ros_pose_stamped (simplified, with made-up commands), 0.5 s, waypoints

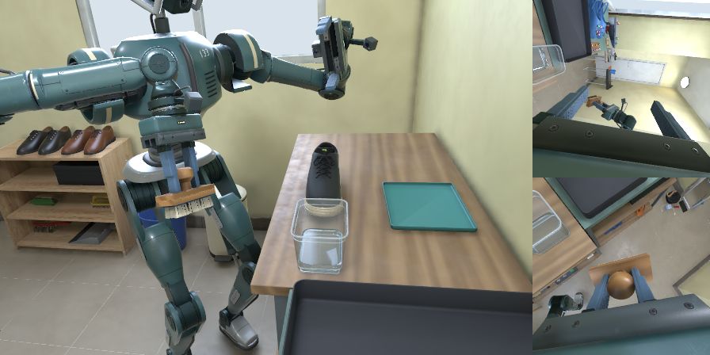R 464 -212 224, 34 -12 -93, 28 -94 22, 37. L 473 152 390, 55 -82 -16, -2 -20 98, 110. Base. Camera 1065 -482 517, -72 55 -42, 63 77 -7
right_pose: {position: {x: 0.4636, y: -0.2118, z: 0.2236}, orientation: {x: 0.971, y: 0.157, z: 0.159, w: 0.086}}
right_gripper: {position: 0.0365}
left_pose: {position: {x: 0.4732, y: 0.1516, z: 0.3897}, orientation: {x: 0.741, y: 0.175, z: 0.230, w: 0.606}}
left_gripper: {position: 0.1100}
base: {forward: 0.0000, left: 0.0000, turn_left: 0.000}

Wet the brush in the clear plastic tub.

right_pose: {position: {x: 0.4634, y: -0.2114, z: 0.2239}, orientation: {x: 0.971, y: 0.157, z: 0.159, w: 0.086}}
right_gripper: {position: 0.0000}
left_pose: {position: {x: 0.4730, y: 0.1517, z: 0.3897}, orientation: {x: 0.741, y: 0.175, z: 0.230, w: 0.606}}
base: {forward: -0.0061, left: 0.0124, turn_left: 0.025}
